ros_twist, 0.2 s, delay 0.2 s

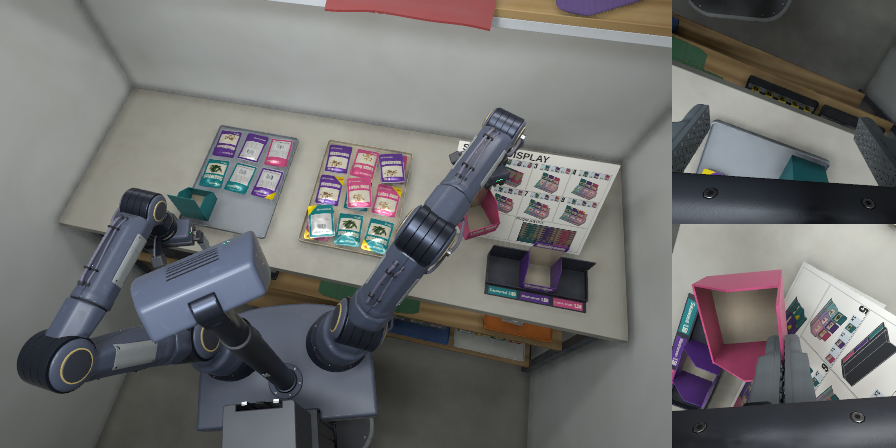R 369 -531 301, -2 4 -100, 97 24 -1, 1. L 260 210 303, 0 0 -100, 0 100 0, 110. Base. Camera -212 -182 1305, 45 1 -89, -8 -100 -5

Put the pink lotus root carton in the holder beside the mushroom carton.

right_twist: {linear: {x: -0.021, y: -0.064, z: 0.004}, angular: {x: -0.03, y: -0.01, z: -0.26}}
right_gripper: {position: 0.000}
left_twist: {linear: {x: 0.000, y: 0.000, z: 0.000}, angular: {x: 0.00, y: 0.00, z: 0.00}}
left_gripper: {position: 0.110}
cmd_vel: {linear: {x: 0.000, y: 0.000}, angular: {z: 0.00}}
